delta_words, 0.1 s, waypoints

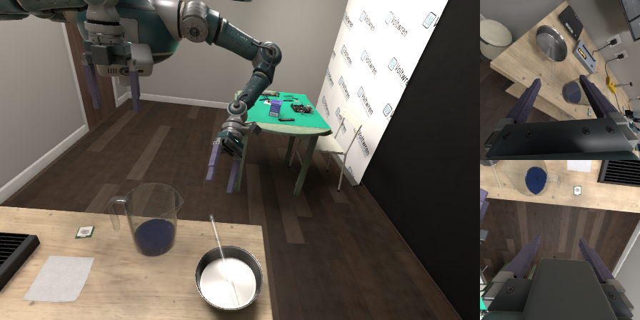R -268 227 556, 0 100 0, -100 0 -1, 80. L -3 392 506, -12 57 -81, -61 -69 -39, 80. Camera 533, 6 53 85, 99 -12 0

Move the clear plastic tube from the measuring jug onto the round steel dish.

R right 0 tipaway 0 L left 1 up 36 away 5 tipaway 0
